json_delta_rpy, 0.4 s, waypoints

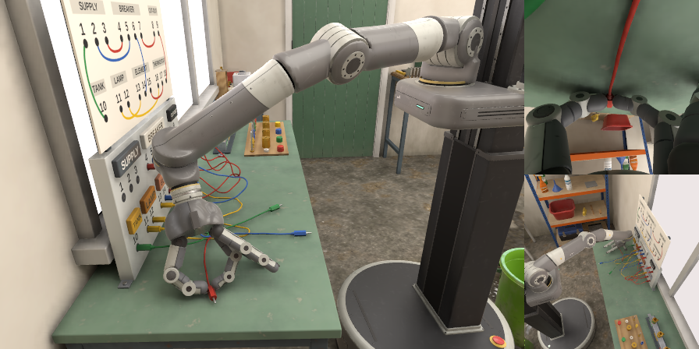R 699 405 7, -21 49 -85, -96 -27 8, 6, tips 0 -18 158, 30 124 157, 0 11 160, -30 121 160. Camera 623 925 479, -5 -91 -41, -100 8 -4

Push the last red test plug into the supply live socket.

{"arm": {"position": {"x": 0.0, "y": -0.2, "z": -1.8}, "rotation": {"roll": 0.1, "pitch": -0.1, "yaw": -0.1}, "grip": 0.00, "thumb": {"thumb_x": 0.0, "thumb_y": 20.0, "thumb_z": -11.9}, "index": {"index_x": 0.0, "index_y": -10.0, "index_z": 8.0}, "middle": {"middle_x": 0.0, "middle_y": -30.1, "middle_z": -22.0}, "ring": {"ring_x": 0.0, "ring_y": -13.1, "ring_z": 9.5}}}
